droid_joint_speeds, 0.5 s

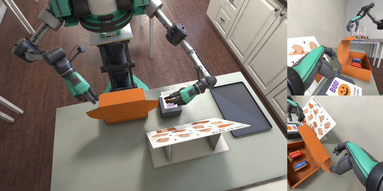R joints 66 48 -49 107 65 -72 22, 535 -127 299, 5 11 -99, 88 47 10, 46, tips 15 16 124, 24 77 126, 6 77 125, -10 40 66, -21 39 59. L joints 59 34 -41 30 129 -91 -64, 555 249 170, -26 -72 -65, -59 65 -48, 46, tips 15 -16 124, 24 -77 125, 6 -77 125, -10 -40 66, -21 -39 59. Torso joints 317. Base. Camera 961 45 927, -51 8 -86, 21 98 -4

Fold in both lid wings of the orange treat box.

[-0.79, 0.59, 0.54, -0.07, 1.44, 0.79, -1.77, 0.52, 0.000, 0.000, 0.000, 0.000, 0.000, 0.000, 0.000, 0.000, 0.000, 0.000, 0.000, 0.000, 0.000, 0.000, 0.000, 0.02, -0.02, 0.00, -0.04, -0.01, -0.02, -0.02, 0.52, 0.000, 0.000, 0.000, 0.000, 0.000, 0.000, 0.000, 0.000, 0.000, 0.000, 0.000, 0.000, 0.000, 0.000, 0.000, 0.000, 0.000, 0.000, 0.000]
